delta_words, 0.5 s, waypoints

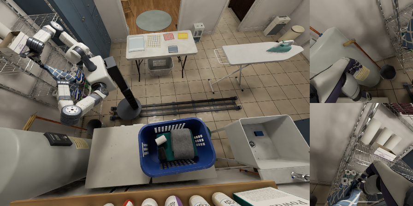R -995 629 653, -23 97 -11, -94 -20 26, 0, tips 14 37 125, 17 52 126, 6 45 63, -10 43 56, -22 42 51. L -814 823 405, 0 100 0, 91 1 42, 80, tips 15 1 124, 21 -94 126, 4 -95 126, -12 -95 121, -27 -94 108. Base. Camera 2010, -3 92 40, 100 4 0

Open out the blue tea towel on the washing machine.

R right 0t505532486i506469483m500500500r500500500l501499501 L right 0 open 1t500501500i500500500m500500500r500500501l500498499 B500500540
